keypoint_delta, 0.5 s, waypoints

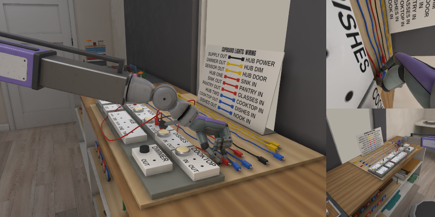R 156 348 639, 32 79 -53, 85 0 52, 0, tips 13 38 121, 16 64 122, 6 36 86, -9 31 78, -18 32 70. Base. Camera 1212, 0 30 95, 100 1 0

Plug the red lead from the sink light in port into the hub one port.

R499501500502500501502500501t503517494i502483496m501498495r500498492l502498491 B500500500
